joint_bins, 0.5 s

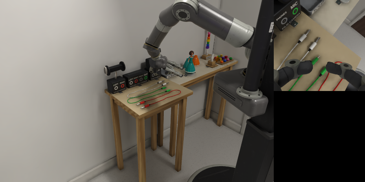R joints -71 55 -45 99 -5 43 148, 596 228 117, 32 -42 -85, -59 -79 17, 24, tips 0 -25 158, 30 125 157, 0 23 160, -30 125 157. Torso joints 790. Camera -629 768 703, 85 -24 -47, -29 -96 -4

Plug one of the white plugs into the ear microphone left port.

106 157 110 119 145 128 135 40 128 128 128 128 128 128 128 128 128 128 128 128 128
